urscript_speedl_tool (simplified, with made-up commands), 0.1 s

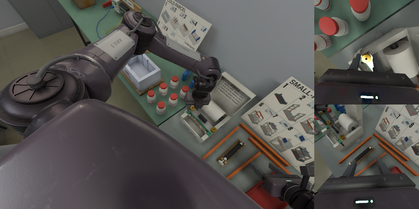R 403 593 58, 2 76 65, 100 1 -3, 61. L 190 674 356, 0 100 0, 100 0 -1, 38. Base. Camera 768, 0 87 49, 100 0 0

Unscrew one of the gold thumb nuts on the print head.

right: speedl(in_tool([0.000, 0.000, 0.000, 0.00, 0.00, 0.00]), a=5)
right: rq_move(113)
left: speedl(in_tool([0.000, 0.000, 0.000, 0.02, 0.00, 2.24]), a=5)
left: rq_move(167)
set_base([0.000, 0.000, 0.00])
